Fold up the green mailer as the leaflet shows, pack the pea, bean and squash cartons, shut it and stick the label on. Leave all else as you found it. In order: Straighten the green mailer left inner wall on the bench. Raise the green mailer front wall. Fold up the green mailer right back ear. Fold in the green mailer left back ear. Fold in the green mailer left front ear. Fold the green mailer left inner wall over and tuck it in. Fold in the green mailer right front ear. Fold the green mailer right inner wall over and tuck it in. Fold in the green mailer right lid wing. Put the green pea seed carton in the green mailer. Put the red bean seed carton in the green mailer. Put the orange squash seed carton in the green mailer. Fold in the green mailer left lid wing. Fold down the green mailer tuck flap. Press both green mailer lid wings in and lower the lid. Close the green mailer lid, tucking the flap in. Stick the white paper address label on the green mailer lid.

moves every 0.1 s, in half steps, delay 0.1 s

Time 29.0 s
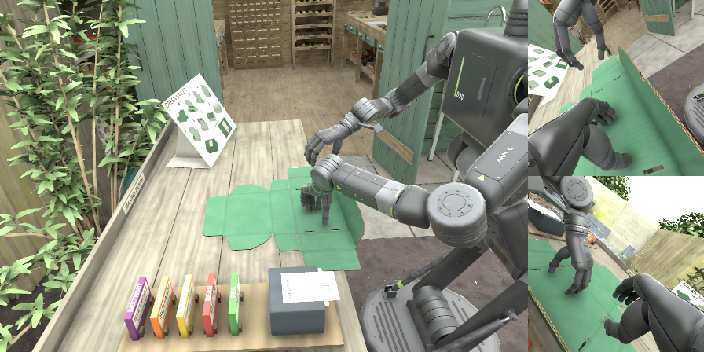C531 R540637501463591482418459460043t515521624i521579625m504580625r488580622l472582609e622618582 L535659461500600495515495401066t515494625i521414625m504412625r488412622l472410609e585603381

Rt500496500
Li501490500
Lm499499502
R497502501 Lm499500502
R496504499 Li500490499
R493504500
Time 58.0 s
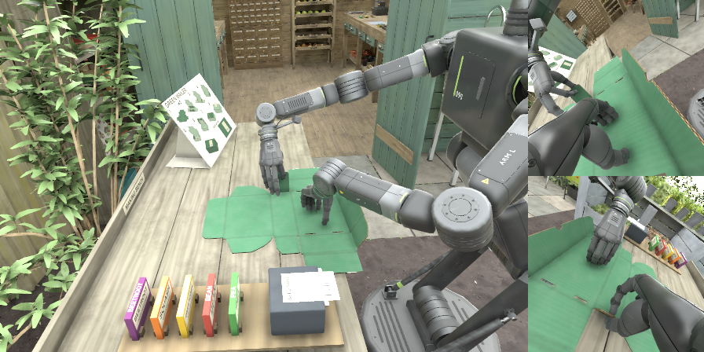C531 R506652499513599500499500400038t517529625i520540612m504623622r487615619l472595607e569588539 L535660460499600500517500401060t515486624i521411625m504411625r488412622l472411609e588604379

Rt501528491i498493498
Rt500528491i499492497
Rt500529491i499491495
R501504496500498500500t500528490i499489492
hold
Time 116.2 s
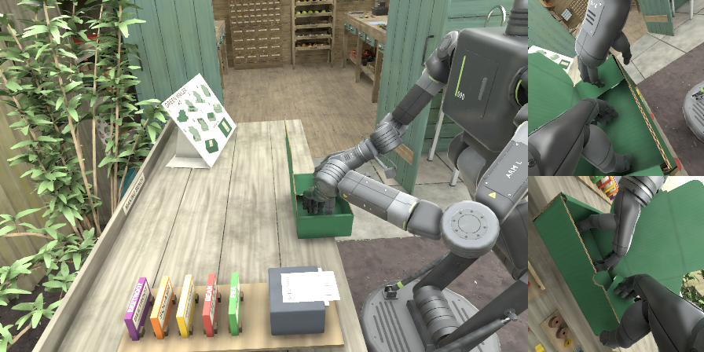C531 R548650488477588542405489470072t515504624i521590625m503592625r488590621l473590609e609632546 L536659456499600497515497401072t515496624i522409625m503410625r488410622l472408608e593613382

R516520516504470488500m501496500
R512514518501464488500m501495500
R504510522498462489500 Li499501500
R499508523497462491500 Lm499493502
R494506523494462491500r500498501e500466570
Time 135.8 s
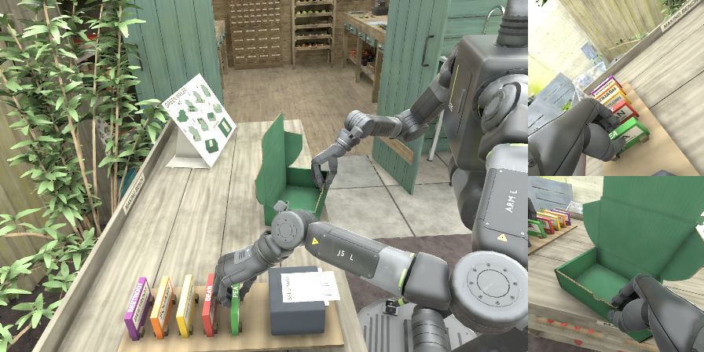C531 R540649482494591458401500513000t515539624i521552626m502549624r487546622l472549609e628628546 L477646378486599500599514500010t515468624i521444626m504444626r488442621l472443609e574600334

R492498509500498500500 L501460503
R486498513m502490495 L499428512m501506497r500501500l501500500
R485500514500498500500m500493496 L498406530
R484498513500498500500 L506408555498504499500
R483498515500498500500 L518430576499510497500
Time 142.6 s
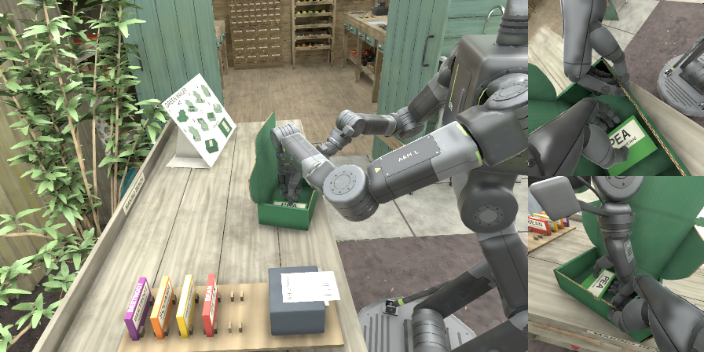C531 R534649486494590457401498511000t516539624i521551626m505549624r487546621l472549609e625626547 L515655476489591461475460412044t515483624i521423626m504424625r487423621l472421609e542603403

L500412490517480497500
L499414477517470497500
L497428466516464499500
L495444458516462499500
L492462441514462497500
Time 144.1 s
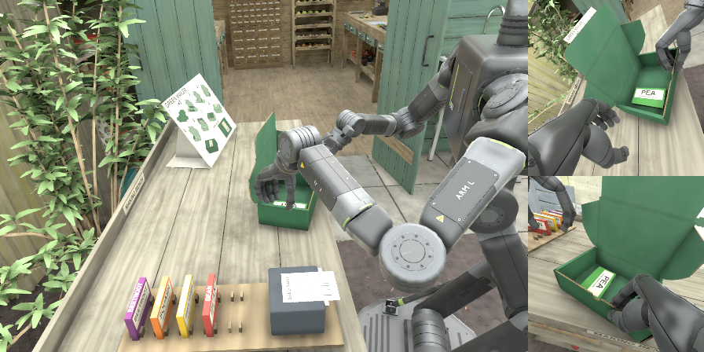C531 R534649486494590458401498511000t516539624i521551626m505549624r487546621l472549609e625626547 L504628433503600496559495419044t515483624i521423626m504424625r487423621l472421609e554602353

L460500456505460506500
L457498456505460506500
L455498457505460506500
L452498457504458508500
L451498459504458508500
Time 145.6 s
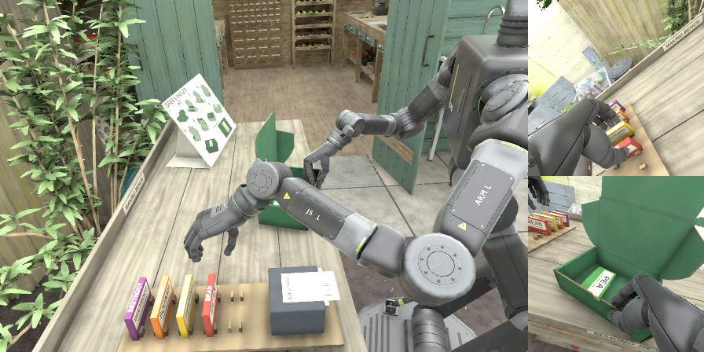C531 R534649486494590458401499511000t516539624i521551626m505549624r487546621l472549609e625626547 L466628389486599500599514502044t515483624i521423626m504424625r487423621l472421609e560600345

L493524432
hold
hold
hold
hold
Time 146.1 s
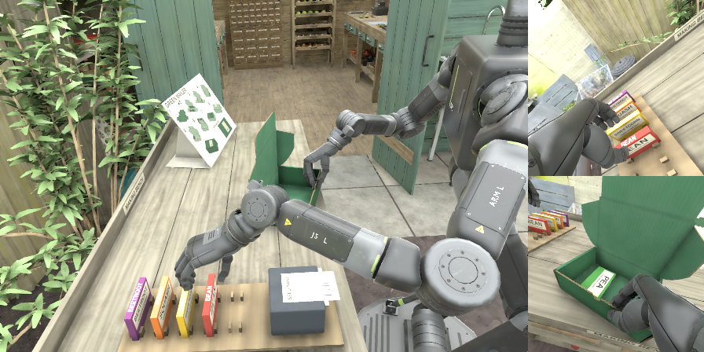C531 R534649486494590458401498511000t516539624i521551626m505549624r487546621l472549609e625626547 L464632377486599500599514502044t515483624i521423626m504424625r487423621l472421609e564598340

hold
Ri498475486r502493497
L501500506
hold
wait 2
L501528506500502500500t500497500i500504499m500502500r500503500l500504500
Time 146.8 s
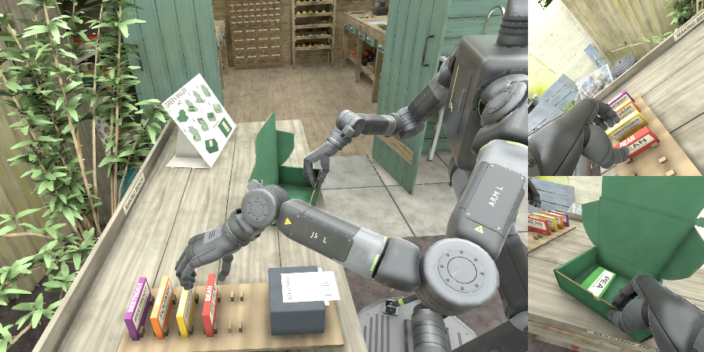C531 R534649486494590458401498511000t516539624i521551625m505549624r487546621l472549609e625626547 L464632378486599500599514502044t515483624i521423626m504424625r487423621l472421609e564599340

L503556509t500495500i500506499m500505500r500505500l500506500
L503570509500502500500t500495500i500506500r500505500l500506500
L499560504t500495500m500505500r500505500l500506500
L499540502t500496500i500504500m500505500r500505500l500506500
Lt500496500i500505500m500505500r500505500l500505500
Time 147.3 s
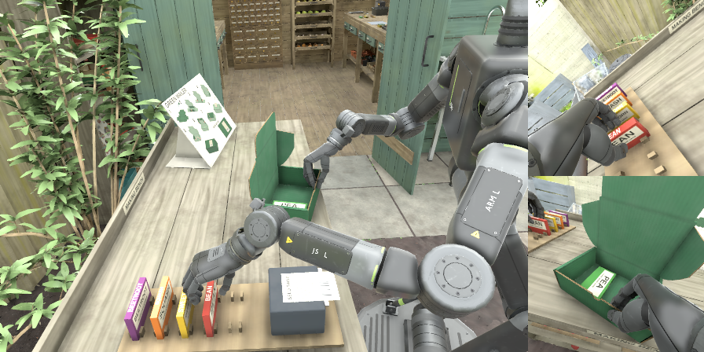C531 R534649486494590458401498511000t516539624i521551625m505549624r487546621l472549609e625626547 L465646379486599500599514501032t515477625i521430626m504430625r488430621l472429609e565603342

Rr503493496 Lt500495500i500505500m500505500r500505500l500505500
Lt500495500i500505500m500505500r500505500l500505500
Lt500495500i500505500m500505500r500505500l500505500
Rr501495497 Lt500495500i500505500m500505500r500505500l500505500
Lt500495500i500505500m500505500r500505500l500505500
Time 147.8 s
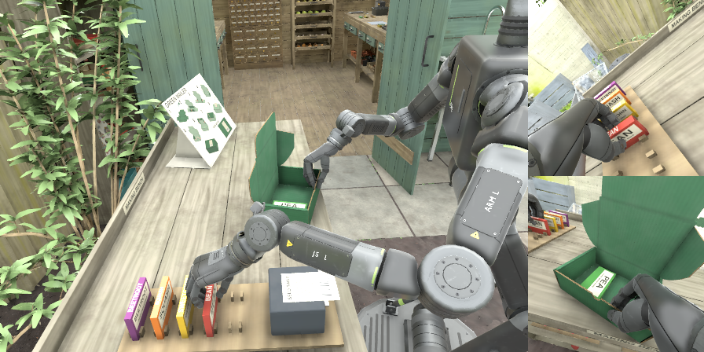C531 R534649486494590458401498511000t516539624i521551625m505549624r489546621l472549609e625626547 L465646379486599500599514501017t515470625i521438626m504438625r488438621l472437609e566604342

Lt500495500i500506500m500505500r500505500l500505500
Lt500499500i500506500m500505500r500505500l500505500
Lt500496498i500502499m500500499r500505500
Lt500490497i500502498m500500499r500501500l501500500
Lt501485496i500503498m500500499r500501499l501500500
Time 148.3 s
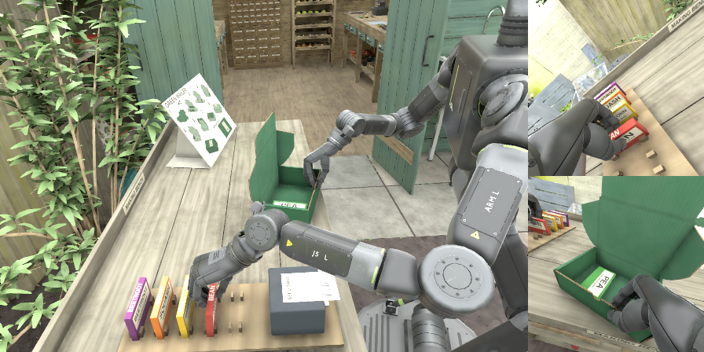C531 R534649486494590458401498511000t516539624i521551625m505549624r489546621l472549609e625626547 L465646379486599500599514501012t515469625i521443626m504442625r487444622l472444609e566604342

Lt501485495i500505498m500502499r500502499
Lt501487496
Ll500501500
L501484503500500500500r501503499
L501458503
L499430512
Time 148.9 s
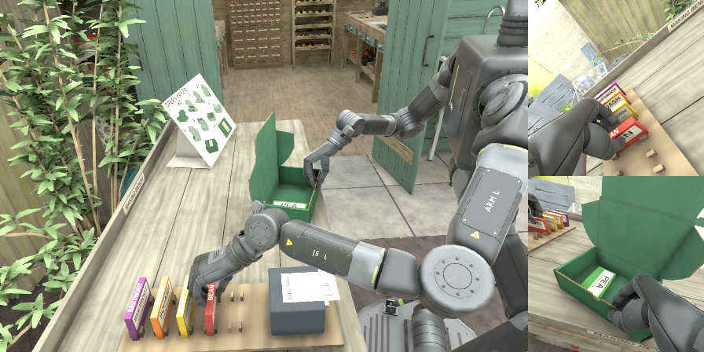C531 R534649486494590458401499511000t516539624i521551625m505549624r489546621l472549609e625626547 L465645379486599500599514500010t515467624i521442625m504442625r487443622l472442610e566603342

L497410529e474472502
L506412555500504500500
L521432575499510497500
L536458581499520494500
L545472572499530494500
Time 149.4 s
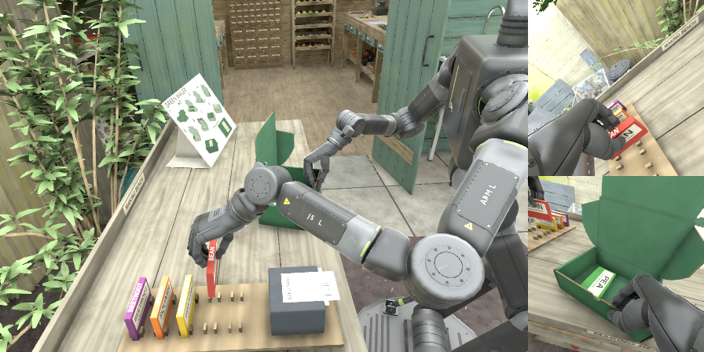C531 R534649486494590458401499511000t516539624i521551625m505549624r489546621l472549609e625626547 L467626390487599501599513496010t516466624i521441625m504442625r488443622l473443610e561599343

L547482559497536493500
L546486549498540492500
L543488544498540492500
L542490541498540492500
Rt502536480r500496497 L539492542497540493500
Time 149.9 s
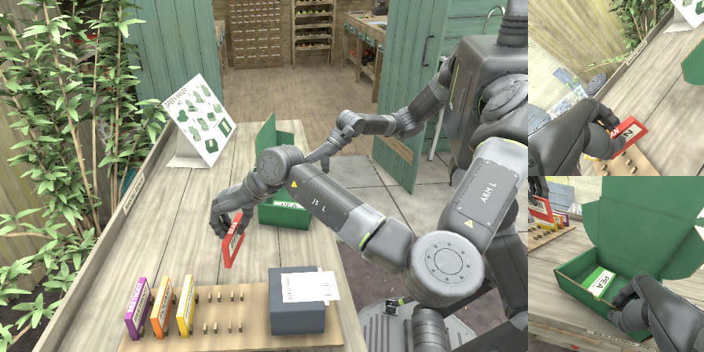C531 R534649486494590458401499511000t516539624i521551625m505549624r489546621l472549609e625626547 L479622404493600502593507465010t516466624i521441625m504442625r488443622l473443610e560597343

L539492539497540493500t499489497l500501500
L538492541496540492500
L536492539496538492500
L537494542494538491500
L537494542495540494500
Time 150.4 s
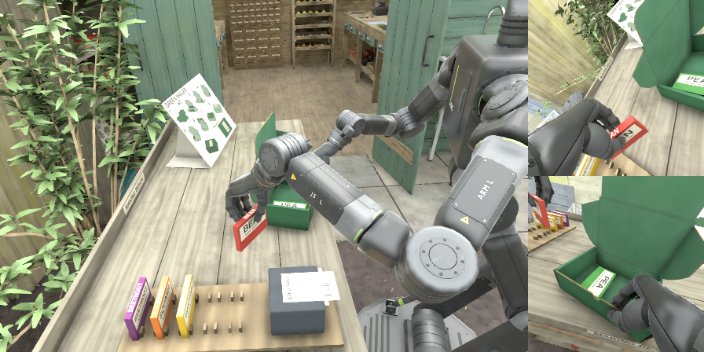C531 R534649486494590458401499511000t516539624i521551625m505550624r488547621l472549609e625626547 L488621413500600500576500435010t516466625i521442625m504442625r488444622l473444610e558596343

L535496544493540493500
L534496543493540493500
L534496545492538494500
L533496547492538494500
L532496552491538496500
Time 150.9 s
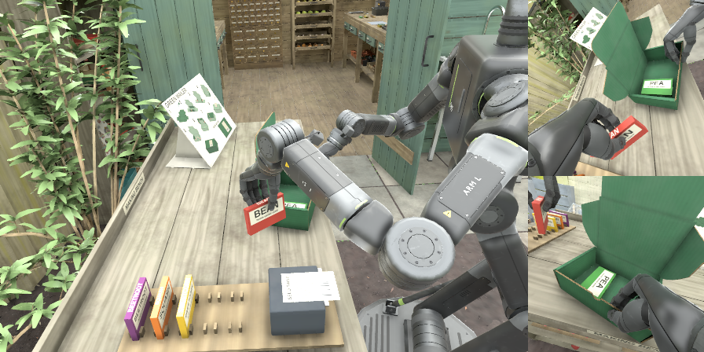C531 R534649486494590458401499511000t516539624i521551625m505550624r488547621l472549609e625626547 L498620424504600492549491413010t516466625i521442625m504442625r488444622l473444610e553596349

L531496553491538496500
L532498556491538496500
L533498562491538496500
L530500569488538496500
L527500577487538498500
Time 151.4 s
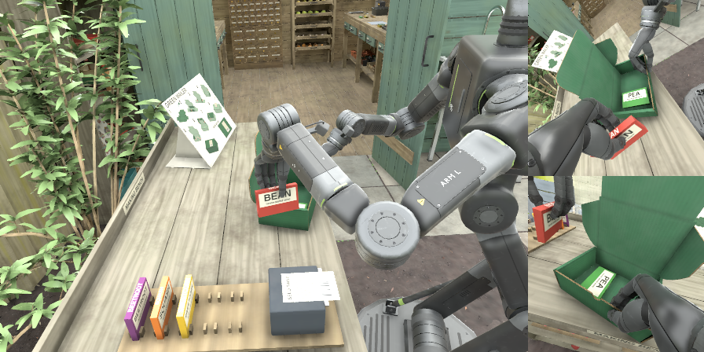C531 R535649486494590458401499511000t516539624i521551625m505550624r488547621l472549609e625626547 L505620437503598483518482403010t516466625i521441625m504442625r488444622l473444610e546596361

L524502585486536500500
L526506593484536501500
L524512599482536502500
L524520599481536504500
L520538584481530504500
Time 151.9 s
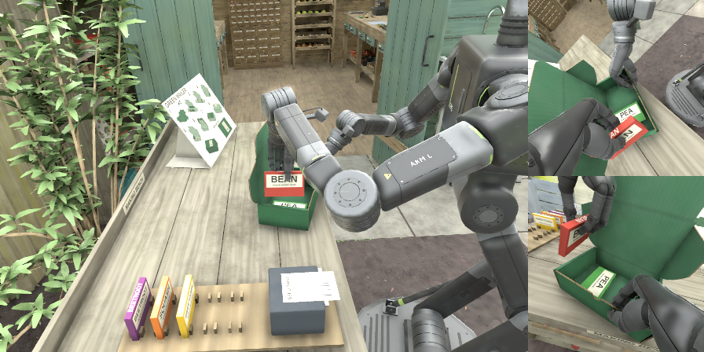C531 R534649486494590457401499511000t516539624i521551625m505550624r488547620l472549609e625626547 L511622459495595469487468406010t516466625i521441625m504442625r488444622l473444610e537594383

L514564558481522504500
L507582532482514505500
L503584517488508504500
L503574509493504503500t498489496r500503498l500501500
L502556504496500502500
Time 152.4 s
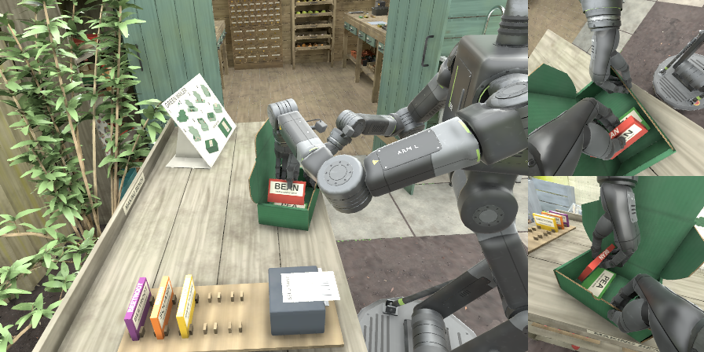C531 R535649486494590457401499511000t516539624i521551625m505550624r488547620l472549609e625626547 L514639471487589456474454415010t516466625i521441625m504442625r488444622l473444610e538596401

L502538501
hold
L500502500r501501499
hold
hold
hold
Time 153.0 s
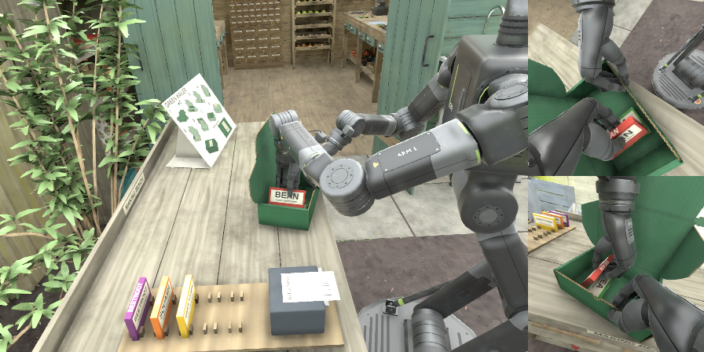C531 R535649486494590457401499511000t516539624i521551625m505550624r488547620l472549609e625626547 L514646471487588455475453415010t515467624i521442625m504442625r488443621l472444610e539599403

Lt499489497r500501500
L501500496
hold
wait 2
Ri498475486r501497499 L501498498t499491498i500504499
L502498501t500497500i500501500m500501500r500501500
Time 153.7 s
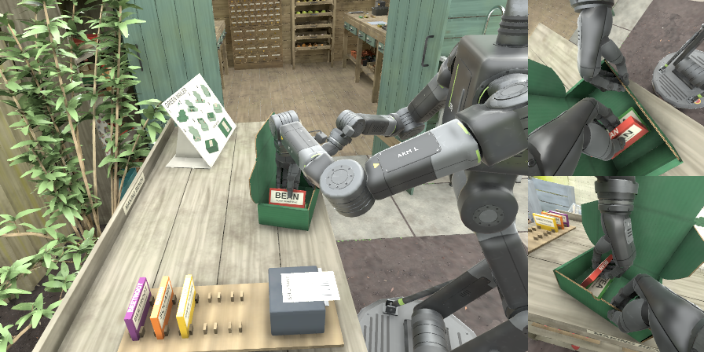C531 R535649486494590457401499511000t516539624i521551625m505550624r488547621l472549609e625626547 L514646471487588455475453415010t515467624i521442625m504442625r488443621l472444610e539599402

Lt500501500i500499500m500499500r500499500l500499500
L503498502502500501500i500499500m500498500r500498500l500498500
L502500504t500501500i500498500m500498500r500497500l500498500
L503502507503500499500t500502500i500497500m500497500r500497500l500497500
L502506508t500505500i500494500m500494500r500493500l500493500
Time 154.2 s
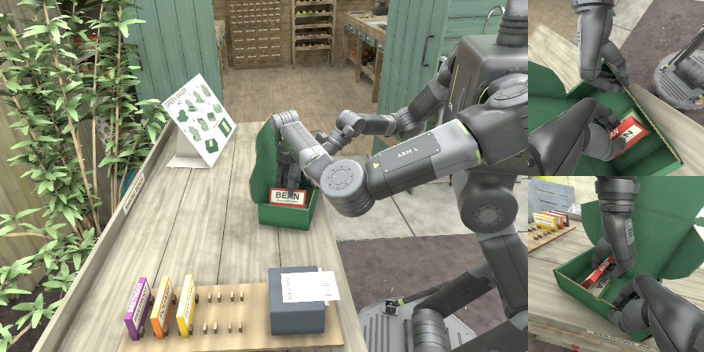C531 R535649486494590457401499511000t516539624i521551625m505550624r488547621l472549609e625626547 L514646472487589456475454415014t515469625i521440625m504440625r488441621l472442610e539599402

L503510509503500499500t500510499i500489500m500489500r500488500l499486500
L503512509503500499500t500512500i500487500m500486501r500486500l500485500
L504514508503500499500i500490500r500489500
L503516507503500499500t500505500l501492499
L501516506503500499500
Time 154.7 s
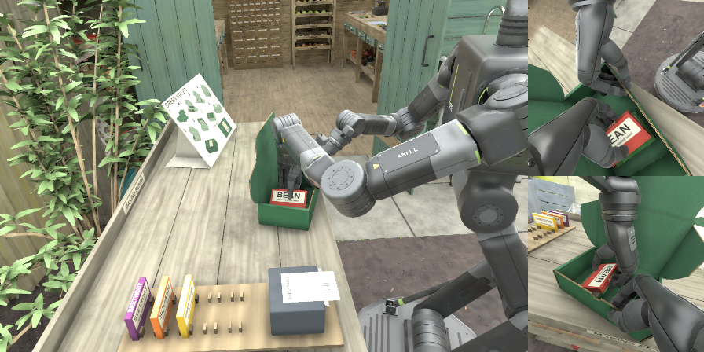C531 R535649486494590457401499511000t516539624i521551625m505550624r488547621l472549609e625626547 L515649474487590457475456414042t515481625i521424626m504425626r488424622l472425610e540601404

L501516506503500499500
L504514505503500499500
L506508509503500499500
L505500513503500499500
L503496517503500499500
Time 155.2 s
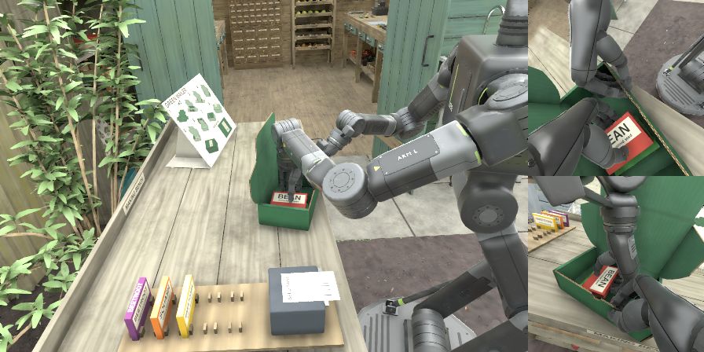C531 R534649486494590457401499511000t516539624i521551625m505550624r488547621l472549609e625626547 L516653476488591459474458413044t515482624i521423626m504424626r488423621l473421609e542602405

L504488515504500498500
L505460511509498497500
L504432505514492497500e486482481
L500424493517482497500
L498432479517472497500
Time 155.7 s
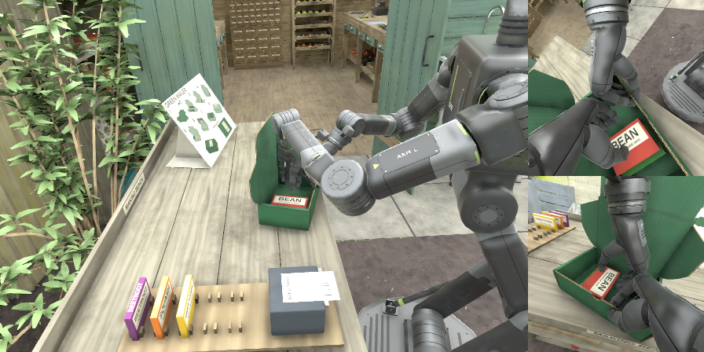C531 R534649486494590457401499511000t516539624i521551625m505550624r488547621l472549609e625626547 L517644480491593466477465409044t515482624i521423626m504424626r488423621l473421609e541601405

L497446466517464497500
L495458458514462497500
L491468443514462497500
L487472428514464500500
L482476410513464502500
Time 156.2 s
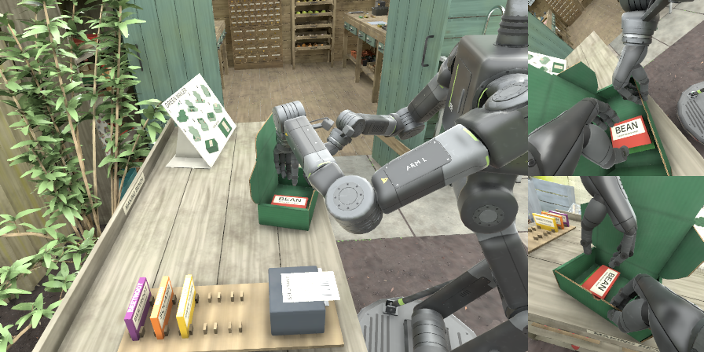C531 R534649486494590457401499511000t516539624i521551625m505550624r488547621l472549609e625626547 L515632470501598478505478403044t515482624i521423626m504424626r488423621l473421609e540601390

L477478396513462502500
L474484393512462501500
L472488396511462502500
L471492407509462504500
L468496420509462504500
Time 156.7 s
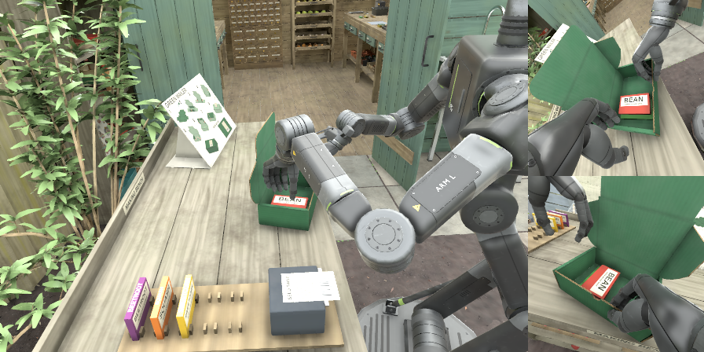C531 R534649486494590458401499511000t516539624i521551625m505550624r488547621l472549609e625626547 L509628445504599490538489408044t515482624i521423626m504424626r488423621l473421609e548603365

L462498432508464503500
L453498441507462505500
L445498450505462506500
L438498452505460506500
L435498457505462506500
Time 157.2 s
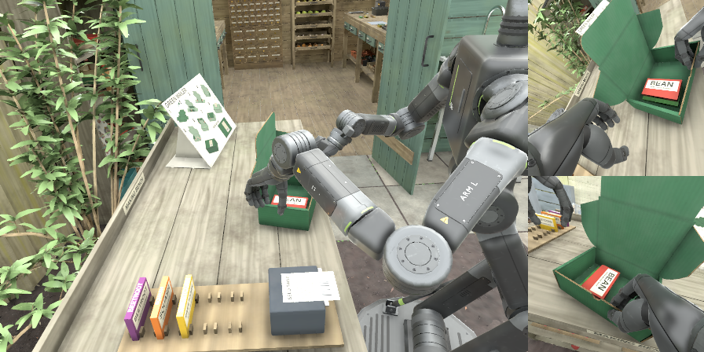C531 R535649486494590458401499511000t516539624i521552625m505550625r488547621l472549609e625626547 L498628429502600498566497425044t515482624i521423626m504424626r488423621l473421609e555601351

L432498461505462506500
L428498463505460506500
L425496465504460508500
L422496465503460507500
L417498465502462508500
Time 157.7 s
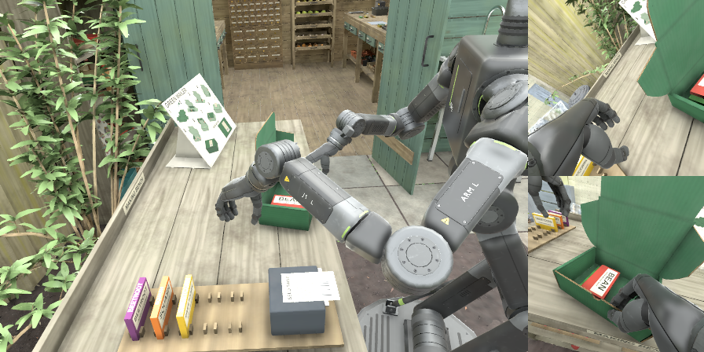C531 R534649486494590458401499511000t516539624i521552625m505550625r488547621l472549609e625626547 L480627419496600502587504452044t515482624i521423626m504424626r488423621l473421609e555601351

L414498463502462508500
L414498460502462508500
L410496455502460508500
L406496450502462508500
L408496439500466507500
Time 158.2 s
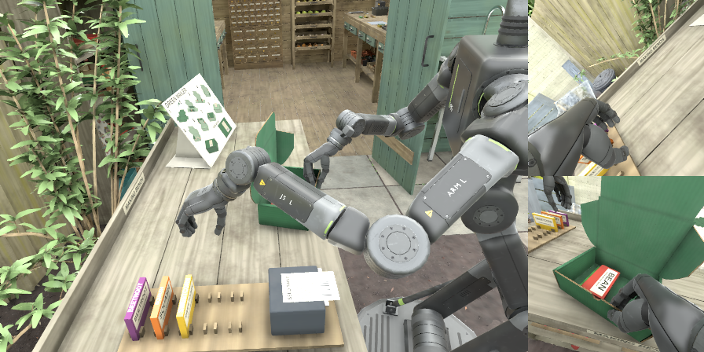C531 R534649486494590458401499511000t516539624i521551625m505550625r488547621l472549609e625626547 L457627408490599502598510484044t515482624i521423626m504424626r488423621l473421609e550601359

L416498428498472506500
L435502414498480506500
L453506402499490504500
L471518395e504482473
L483526401e508488471
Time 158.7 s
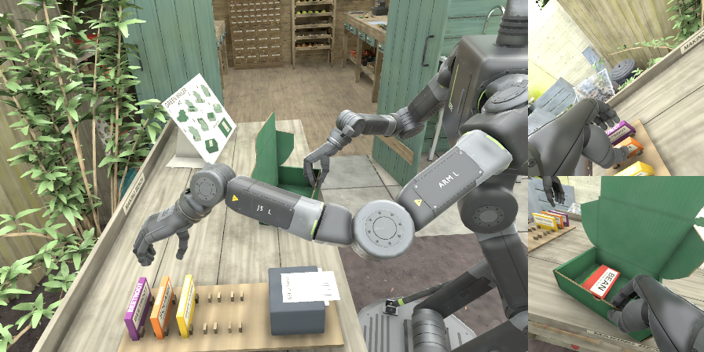C531 R534649486494590458401499511000t516539624i521551625m505550624r488547621l472549609e625626547 L440628388486599500599514502044t515482624i521423626m504424626r488423621l473421609e544596364

L494522435e506494480
hold
hold
hold
L501498503
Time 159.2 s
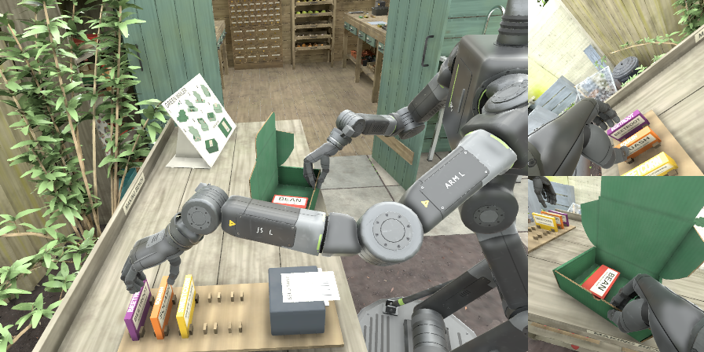C531 R534649486494590458401499511000t516539624i521551625m505550624r488547621l472549609e625626547 L438632377486599500599514502044t515482624i521423626m504424626r488423621l473421609e546594360

L501504503500498500500t500496500i500503500m500504500r500503500l500503500
L499528504t500494500i500506500m500506500r500505500l500505500
L500554507m500506500l500506500
L501566506t500495500i500506500m500506500r500505500l500505500
L502562504t500496500i500506500m500506500r500505500l500505500
